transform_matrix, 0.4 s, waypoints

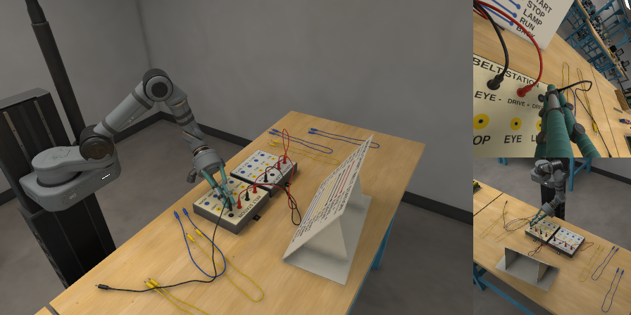R 592 279 90, 81 -35 -47, 43 -19 88, 14. Base. Camera 1137 -337 832, -52 64 -56, 80 60 -5
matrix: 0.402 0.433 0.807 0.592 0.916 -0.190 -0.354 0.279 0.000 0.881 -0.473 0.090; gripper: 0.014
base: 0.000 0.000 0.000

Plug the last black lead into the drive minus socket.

matrix: 0.401 0.451 0.797 0.592 0.916 -0.189 -0.354 0.278 -0.009 0.873 -0.488 0.088; gripper: 0.000
